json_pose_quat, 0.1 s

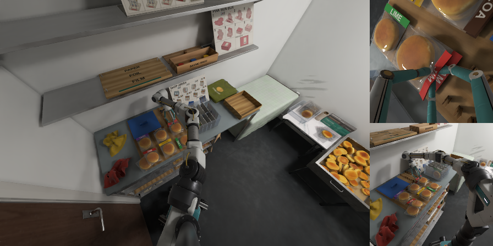R 367 -645 62, -41 29 -86, 70 -50 -50, 9, tips 0 -8 199, 10 7 199, -10 7 199. Base. Head -68 56. Camera 18 -79 1053, 20 -51 -84, -93 -37 0
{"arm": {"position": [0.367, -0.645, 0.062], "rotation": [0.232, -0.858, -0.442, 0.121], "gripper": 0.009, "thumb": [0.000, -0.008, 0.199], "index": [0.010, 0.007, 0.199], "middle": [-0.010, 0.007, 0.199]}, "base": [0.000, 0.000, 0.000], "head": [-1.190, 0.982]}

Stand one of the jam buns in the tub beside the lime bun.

{"arm": {"position": [0.360, -0.640, 0.087], "rotation": [0.224, -0.862, -0.440, 0.113], "gripper": 0.000, "thumb": [0.000, -0.004, 0.198], "index": [0.006, 0.004, 0.198], "middle": [-0.007, 0.004, 0.198]}, "head": [-1.188, 0.982]}
